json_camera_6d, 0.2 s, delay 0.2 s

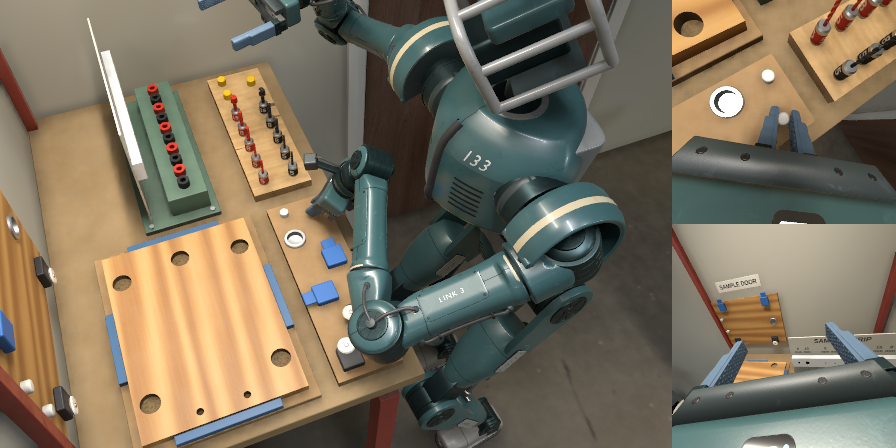R -189 -335 1122, -84 48 -27, -55 -69 47, 110. L -42 -35 1350, -50 32 80, 40 -74 55, 16. Base. Camera 1079, 0 -60 -80
{"right": {"position": [-0.189, -0.335, 1.122], "rotation": [-0.037, -0.537, -0.843, -0.549, -0.694, 0.466], "gripper": 0.110}, "left": {"position": [-0.042, -0.035, 1.350], "rotation": [-0.768, -0.593, -0.241, 0.398, -0.737, 0.546], "gripper": 0.016}, "base": [0.000, 0.000, 0.000]}

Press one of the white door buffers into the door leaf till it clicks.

{"right": {"position": [-0.189, -0.335, 1.122], "rotation": [-0.037, -0.537, -0.843, -0.549, -0.694, 0.466], "gripper": 0.110}, "left": {"position": [-0.042, -0.050, 1.327], "rotation": [-0.769, -0.593, -0.240, 0.398, -0.737, 0.546], "gripper": 0.000}, "base": [0.000, 0.000, 0.000]}
